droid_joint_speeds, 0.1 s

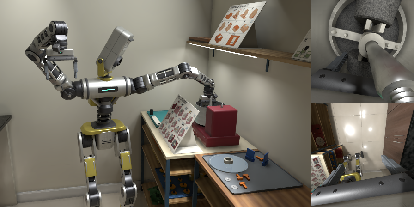R joints -22 147 46 70 -42 112 -156, 403 -280 517, 0 0 -100, 0 -100 0, 110. L joints 131 55 96 68 50 64 -124, 81 728 149, 0 0 -100, -20 -98 0, 88. Torso joints 417. Base. Camera 1704 -378 749, -88 38 -27, 39 92 2

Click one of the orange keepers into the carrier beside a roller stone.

[0.00, -0.01, 0.00, 0.01, 0.00, 0.00, -0.01, 0.00, 0.14, -0.15, -0.27, 0.02, -0.01, 0.21, 0.00, 0.20, 0.000, 0.000, 0.000, 0.00]
